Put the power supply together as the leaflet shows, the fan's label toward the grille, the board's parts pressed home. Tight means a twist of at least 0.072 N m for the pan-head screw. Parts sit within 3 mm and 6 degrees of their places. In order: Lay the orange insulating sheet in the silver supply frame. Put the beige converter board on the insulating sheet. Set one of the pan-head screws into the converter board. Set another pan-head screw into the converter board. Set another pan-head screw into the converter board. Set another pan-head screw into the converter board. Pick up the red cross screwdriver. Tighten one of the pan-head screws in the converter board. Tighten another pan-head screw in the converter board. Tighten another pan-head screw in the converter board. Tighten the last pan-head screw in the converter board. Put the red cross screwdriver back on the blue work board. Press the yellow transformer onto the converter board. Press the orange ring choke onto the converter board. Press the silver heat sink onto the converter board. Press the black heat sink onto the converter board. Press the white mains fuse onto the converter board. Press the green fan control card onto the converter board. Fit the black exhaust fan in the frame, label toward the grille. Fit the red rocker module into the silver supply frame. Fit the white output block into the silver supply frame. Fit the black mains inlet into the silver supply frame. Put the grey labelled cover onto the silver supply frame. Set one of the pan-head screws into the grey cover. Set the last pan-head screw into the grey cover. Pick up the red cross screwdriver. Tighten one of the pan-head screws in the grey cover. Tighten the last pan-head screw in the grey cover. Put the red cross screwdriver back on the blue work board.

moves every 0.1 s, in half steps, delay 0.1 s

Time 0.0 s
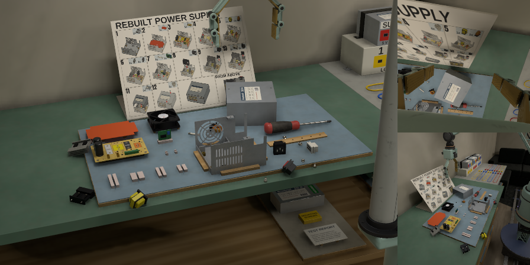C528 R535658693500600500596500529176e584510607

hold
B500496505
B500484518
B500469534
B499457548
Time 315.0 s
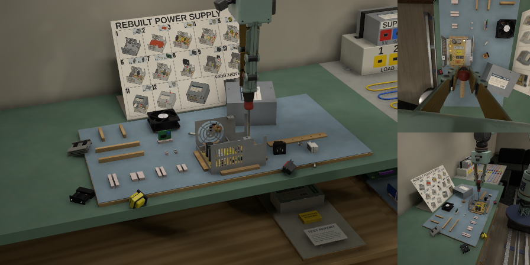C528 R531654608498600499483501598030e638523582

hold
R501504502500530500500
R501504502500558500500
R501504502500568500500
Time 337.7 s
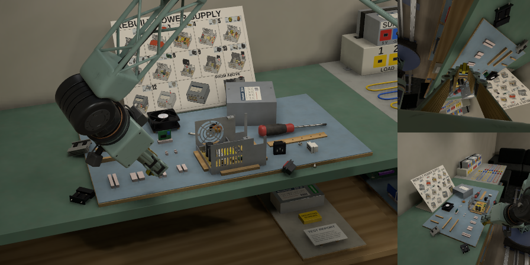C528 R476677555525577558440465572029e544529516

R556470551468508525500
R560472553468506525500
R564476556468506525500
R568478558467508528500
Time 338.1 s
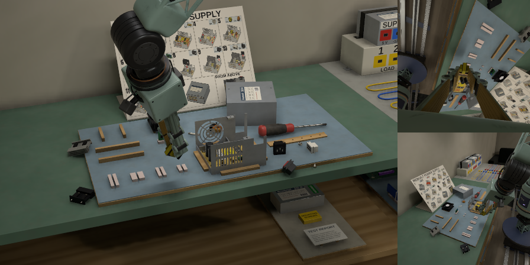C528 R488671566511592538449472581029e566508533

R566482559470508528500
R562490552471506526500
R557496548474504524500
R550498543478504522500
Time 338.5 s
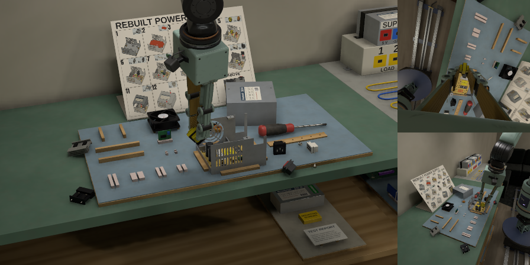C528 R503669578491598516458482589029e587496548

R537500532484504516500
R525504523490504510500
R520506519493502508500
R520504519492502509500
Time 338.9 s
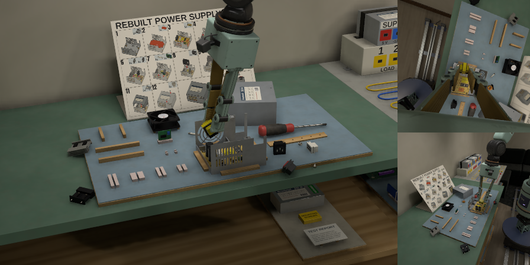C528 R510669585479598505462487592029e595493555

R523504517490502510500
R522504518490502510500
R523504519492502509500
R520508519493502511500
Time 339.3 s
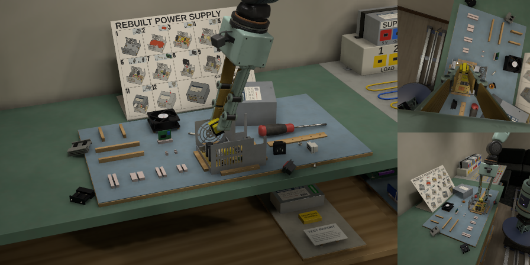C528 R515670589471596499465490593029e600492561

R518512515493502511500
R517516513493502511500
R517516513492502509500
R516516516492502509500
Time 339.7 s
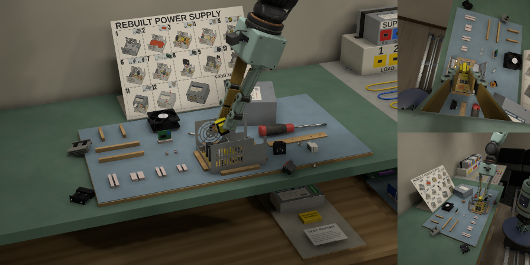C528 R519673593463593494467493594029e601493567

R518516515492502509500
R517516513493502511500
R515514514493502511500
R515520514493502511500
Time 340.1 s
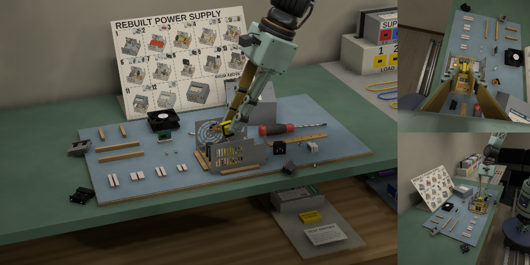C528 R522676596456589489469496595029e602495575

R511540512492502514500
R507558512489502518500
R500554509492502514500
R495534503
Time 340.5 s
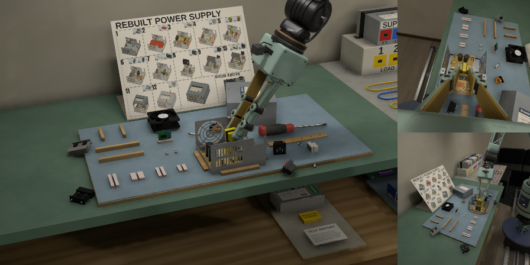C528 R524686599446583484471500596029e596504590

R492516498
R495506498
R499500498
hold
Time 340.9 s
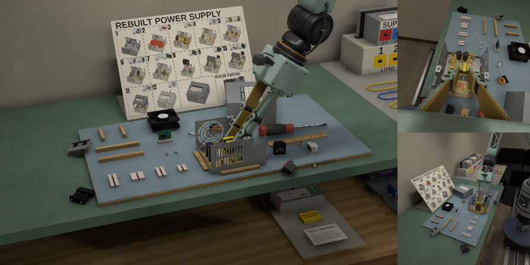C528 R523689599446582483471500596029e593506591

hold
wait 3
R499498498
hold
hold
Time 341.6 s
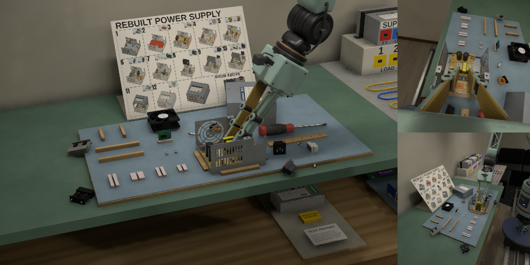C528 R523689599446582483471500596029e593506591

hold
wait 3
R500506500
R501512502498502501500
R501512502
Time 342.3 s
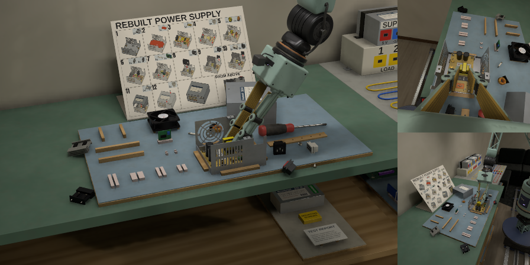C528 R523690599445582483471500596029e592507592

R500508500
hold
hold
R500502500
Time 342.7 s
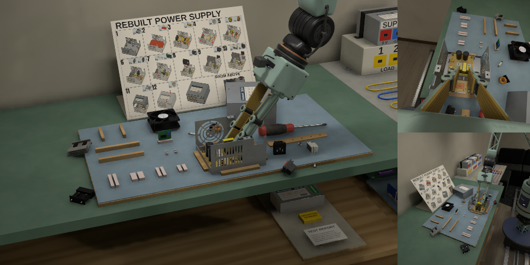C528 R523691599445582483472501596029e592507593

R500496500500500500500
R503496501
R504498502499500498500
R503504501
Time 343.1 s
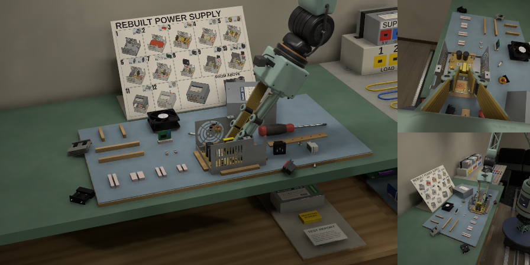C528 R523690599445582483472501596029e593507592

R500506500
R500506500
R500502500502500499500
hold
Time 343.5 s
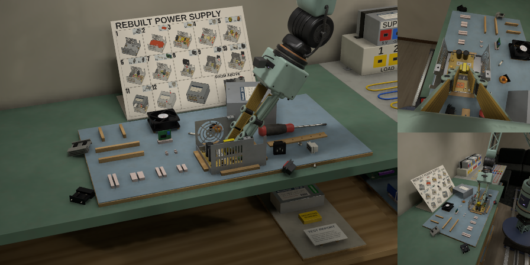C528 R524691599446582483472501596029e592508593

hold
R500506500500500500490
R497510499
R497514499
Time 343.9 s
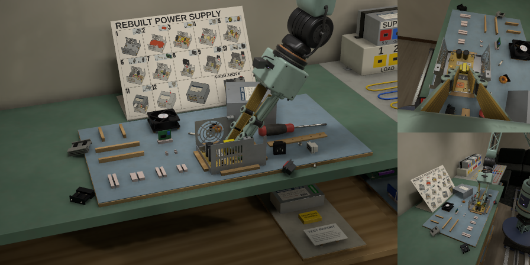C528 R523691599445582483472500596028e592508593

R497518499499500498500
R496520500
hold
hold
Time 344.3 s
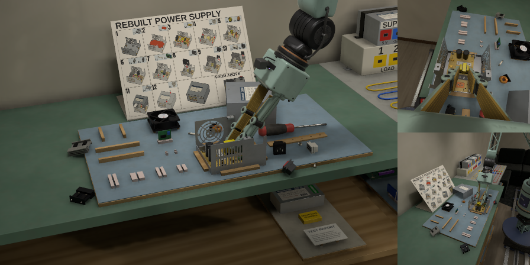C528 R524692599445582483472501596028e591508594

hold
hold
R497508499
R500500500501500497510
R500500500499500498507
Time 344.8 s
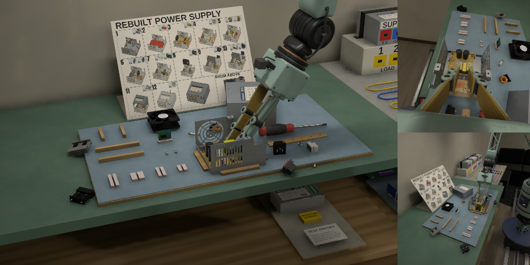C528 R524692599445582483472501596028e592508593

hold
hold
R500498500
hold
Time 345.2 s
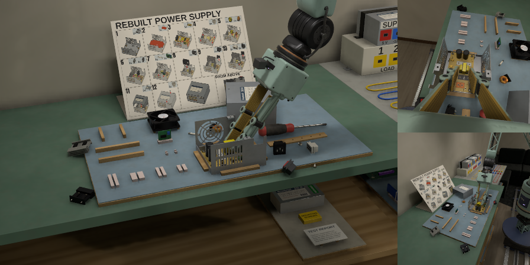C528 R523692599445582483472501596036e592508593

hold
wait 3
R503496501
R505492502
R511484503
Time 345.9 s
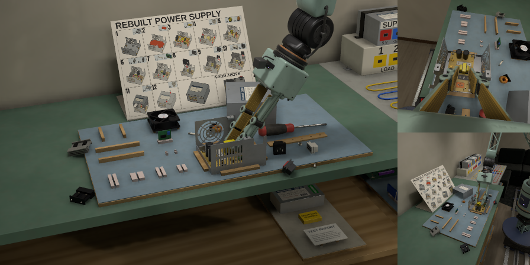C528 R524691599445582483472501596036e593507593

R515478505
R523466508
R527452508
R519428505
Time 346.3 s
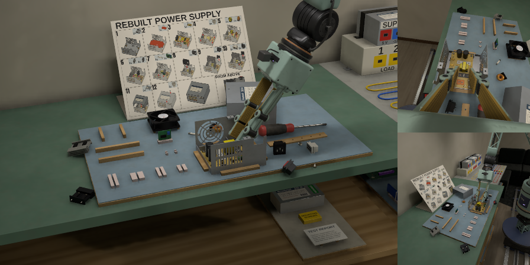C528 R528685600445582483472501596036e601501590

R506412503
R500426500
R500454500
R498482501
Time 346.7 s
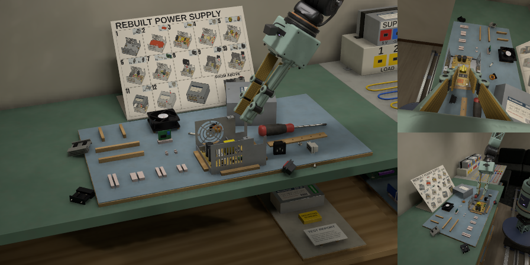C528 R530669601446582483472501596036e612492579

hold
hold
hold
hold
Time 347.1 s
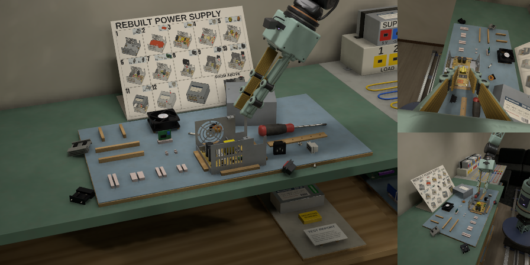C528 R530667601446582483472501596036e613492579

B501502498
B504505494
R499500498 B508508490
B511512486
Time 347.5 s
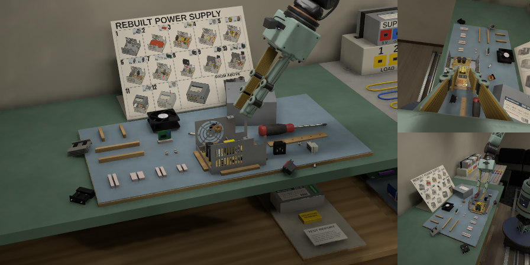C528 R529667602445582484473501596036e611492579

B514516481
B518520477
B521524474
B522528471
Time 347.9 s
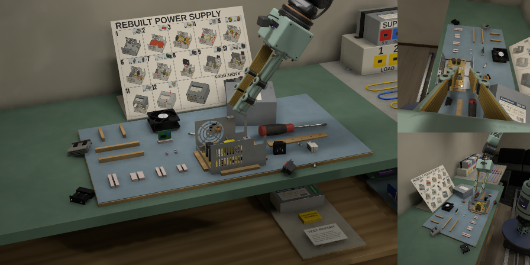C528 R524667608444582487479501598036e604492580

B524532467
B527536464
B529540461
B529544458
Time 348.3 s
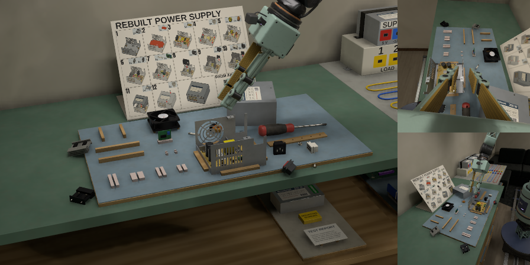C528 R516667616443582492489502599036e593492580

B529549456
B530552454
B530556452
B528559450
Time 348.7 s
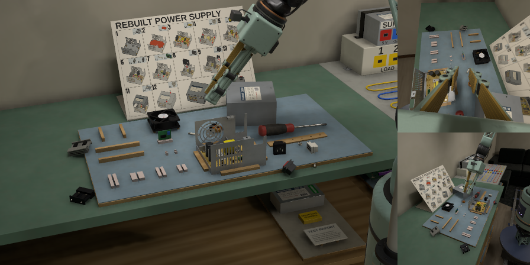C528 R507667625442582500503502600036e577492578

B527562448
B525564447
B523567447
B521568447
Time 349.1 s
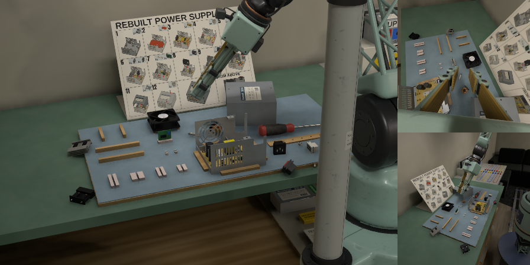C528 R499667632443582509518502598036e561492574

B518569447
B514569447
B512569448
B509567449
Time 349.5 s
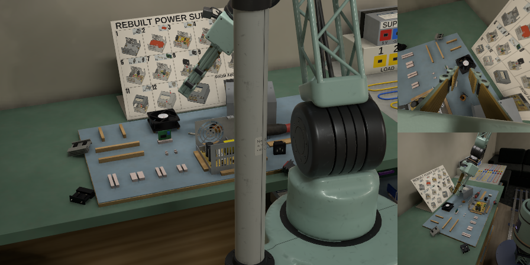C528 R492667636445582518534502594036e544492568

R500500500 B506565450
B503562452
B500560454
B499556456
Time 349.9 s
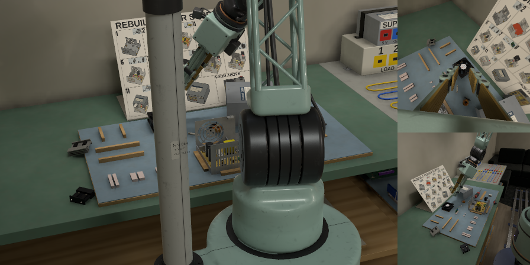C528 R488667636449582526548502588036e529492561

B497552459
B495548462
B495544464
B494539468
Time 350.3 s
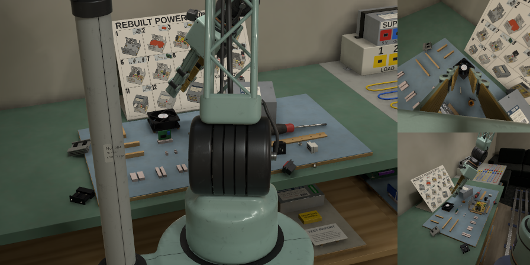C528 R485667634453582533558501581036e518492554

B493534471
B494529475
B495525479
B495520483
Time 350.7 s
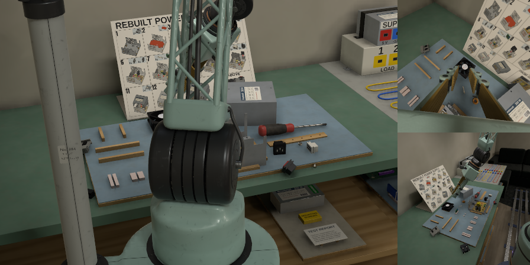C528 R485667632456582536565501576036e511492550

B496515486
B497510490
B498506495
hold
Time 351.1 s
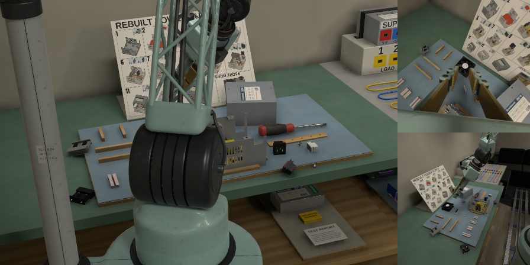C528 R485667630457582538568501573036e509492547

hold
hold
hold
hold
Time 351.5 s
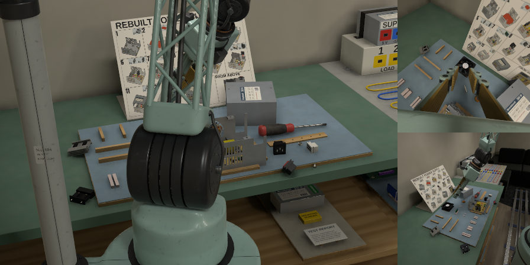C528 R485667630457582538568501573036e508492547

hold
R513510499499502498500
R531524498498502497507
R555542496495504496500
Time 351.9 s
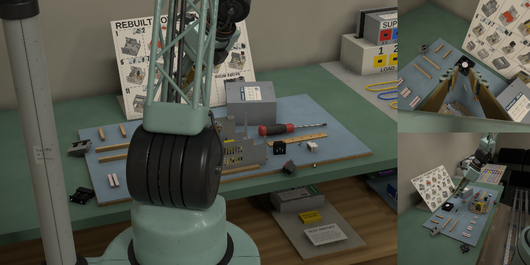C528 R488670630459583538569501573036e510493549

R575558494493506492500
R584564494492508491500
R579562494491508489500
R561548493494508490500
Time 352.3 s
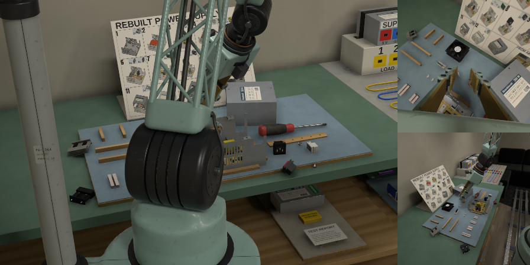C528 R505683629464586535572501570043e520500558

R541532495495506491500
R519514496
R506504499
hold
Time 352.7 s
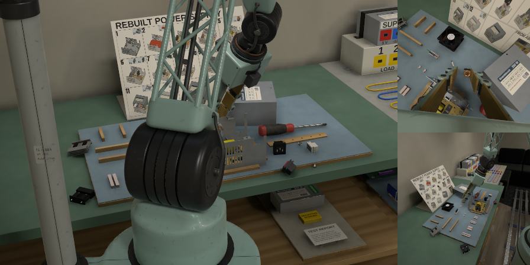C528 R510687628467588534573501568043e523502560

hold
hold
hold
hold
R507506501
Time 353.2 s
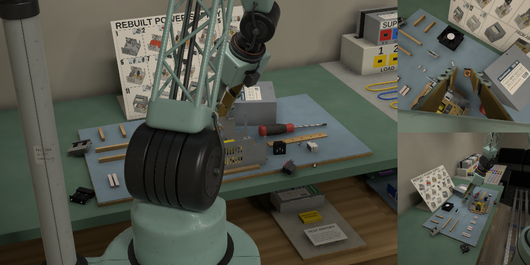C528 R510687628468588534574500568043e522502560

R514514504
R515530510
R511542515
R505536513
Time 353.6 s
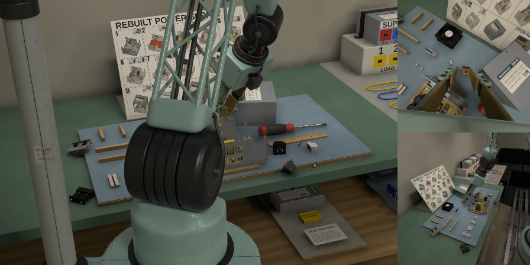C528 R513692630468588534574500568043e526506566

R501518506
R500504500502500499500
hold
R500500500
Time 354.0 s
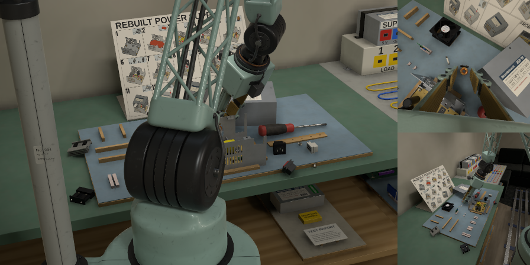C528 R513695631468588534573500568043e527508568

R500500500500500500478
hold
hold
hold
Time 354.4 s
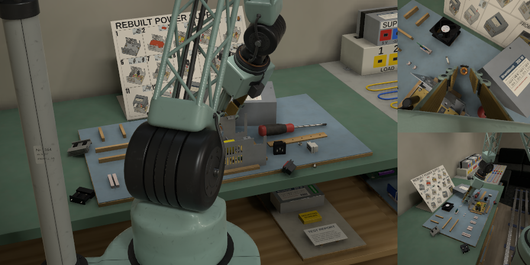C528 R513695631468588535573500568029e527508568

hold
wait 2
R498500501500500500490
hold
hold
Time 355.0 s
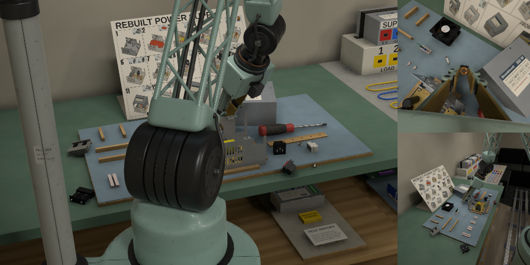C528 R513695631468588534573500568027e527508568

hold
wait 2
R500496500
R502486499
R500466491498498501500
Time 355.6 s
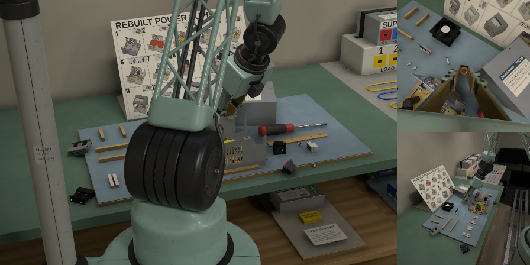C528 R513694631468588535573500568027e527507567

R487452482497496502500
R443454477492490507500
R399464477487484510500
R380474471484480512500
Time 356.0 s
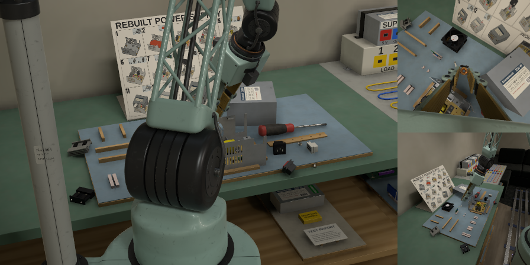C528 R502685626463589528569506572027e519501560

R379480461483478514500
R383486452483478514500
R385490443479478512500
R389492434476478511500
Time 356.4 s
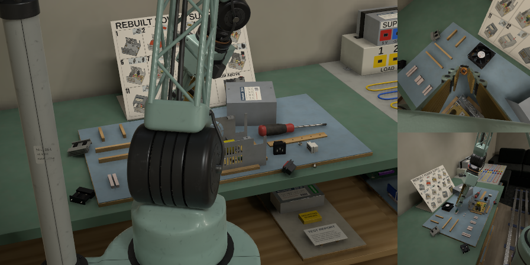C528 R477681616455589510557519580027e506498560

R394496427473476509500
R401500418472476507500
R407502410470476503500
R417504402469474499500
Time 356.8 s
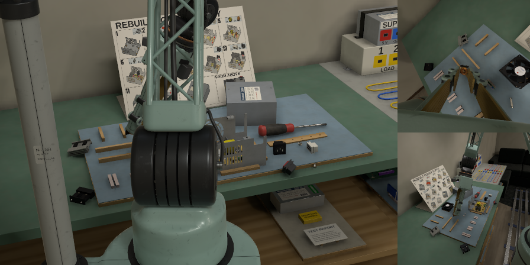C528 R455680599454588486543536583027e493499562

R426504395468472495500
R438506388466472492500
R453508384464470486500
R467508385468468479500
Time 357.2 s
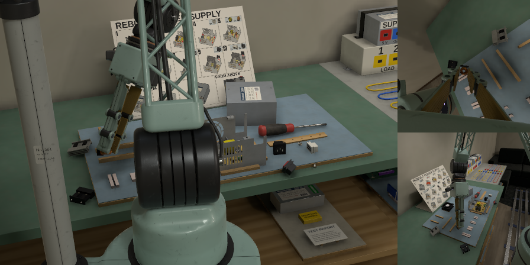C528 R442682575467585458530552580027e477501565

R482508388469468474500
R498508395472468467500
R512510408475466464500
R523508423480464461500
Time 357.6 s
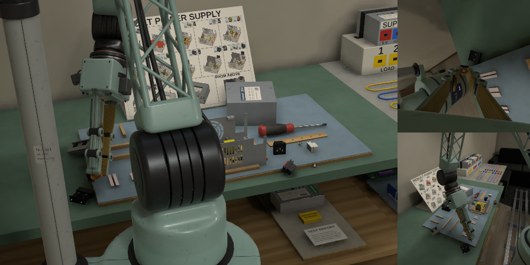C528 R441683552499579438524560576027e456506566

R531508441487464457500
R537508456495462455500
R537508477501460453500
R535506494507460452500
